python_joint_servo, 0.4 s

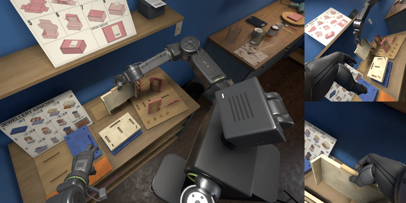R joints 104 38 -112 97 59 -57 100, 627 -132 353, 12 27 -96, 93 -36 2, 6, tips 13 30 104, 18 48 105, 7 48 105, -8 34 49, -17 32 45. L joints 77 82 -57 119 114 -62 -20, 442 252 474, 11 -17 -98, -55 81 -21, 66, tips 13 0 105, 20 -79 105, 5 -78 105, -8 -34 55, -18 -33 50. Torso joints 911. Base. Camera 221 258 1069, 22 -48 -85, -89 -46 4
right.servo_j([1.814, 0.656, -1.946, 1.691, 1.032, -1.001, 1.738])
right.gripper.move(0.006)
right.move_thumb(0.013, 0.030, 0.104)
right.move_index(0.018, 0.048, 0.105)
right.move_middle(0.007, 0.048, 0.105)
right.move_ring(-0.008, 0.034, 0.049)
right.move_little(-0.017, 0.032, 0.045)
left.servo_j([1.344, 1.431, -0.995, 2.069, 1.993, -1.082, -0.353])
left.gripper.move(0.066)
left.move_thumb(0.013, 0.000, 0.105)
left.move_index(0.020, -0.079, 0.105)
left.move_middle(0.005, -0.078, 0.105)
left.move_ring(-0.008, -0.034, 0.055)
left.move_little(-0.018, -0.033, 0.050)
torso.move(0.911)
base.move(0.000, 0.000, 0.000)

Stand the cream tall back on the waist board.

right.servo_j([1.755, 0.482, -1.929, 1.686, 0.952, -1.073, 1.916])
right.gripper.move(0.000)
right.move_thumb(0.018, 0.065, 0.084)
right.move_index(0.016, 0.030, 0.097)
right.move_middle(0.004, 0.032, 0.095)
right.move_ring(-0.008, 0.034, 0.048)
right.move_little(-0.017, 0.032, 0.046)
left.servo_j([1.344, 1.432, -0.995, 2.070, 1.994, -1.082, -0.354])
left.move_thumb(0.013, 0.001, 0.104)
left.move_index(0.020, -0.078, 0.105)
left.move_ring(-0.008, -0.034, 0.054)
